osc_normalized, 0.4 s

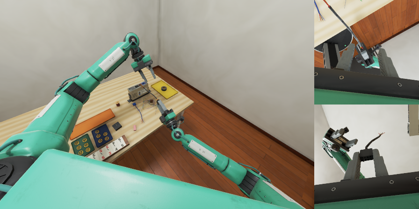R 556 93 208, 69 65 32, 18 28 -94, 25. L 648 171 316, -15 -47 -87, 29 -86 41, 46. Camera 132 17 685, 65 14 -75, 21 -98 0

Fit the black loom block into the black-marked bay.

[0.021, 0.006, 0.072, 0.380, 0.160, 0.160, 1.00, -0.076, -0.031, 0.039, -0.063, 0.056, -0.061, 0.16]
